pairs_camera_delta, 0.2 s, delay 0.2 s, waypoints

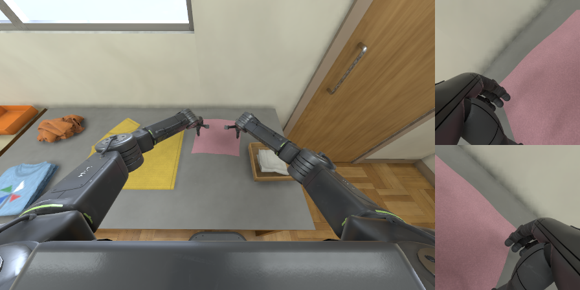R 112 -75 812, 0 57 82, 7 -82 57, 63, tips 12 2 104, 18 77 105, 3 78 105, -11 77 102, -23 79 90. L -99 -89 819, 1 57 82, -12 82 -56, 63, tips 12 -1 104, 18 -77 105, 3 -77 105, -11 -78 102, -23 -78 91. Base. Head 0 54. Camera 1445, 0 -58 -82

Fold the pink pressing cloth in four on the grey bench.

R: position x=-3 y=+7 z=+22 rotation rx=+0.2 ry=+0.1 rz=+0.0 grip=+1 thumb thumb_x=+0 thumb_y=+1 thumb_z=+0 index index_x=+0 index_y=+0 index_z=+0 middle middle_x=+0 middle_y=+0 middle_z=+0 ring ring_x=+0 ring_y=+0 ring_z=+0 little little_x=+0 little_y=+0 little_z=+0 | L: position x=+2 y=+5 z=+23 rotation rx=+0.2 ry=-1.6 rz=-1.5 grip=+1 thumb thumb_x=+0 thumb_y=+0 thumb_z=+0 index index_x=+0 index_y=+1 index_z=+0 middle middle_x=+0 middle_y=+0 middle_z=+0 ring ring_x=+0 ring_y=+1 ring_z=+0 little little_x=+0 little_y=-1 little_z=+0 | base forward=+1 left=+0 turn_left=+0.0
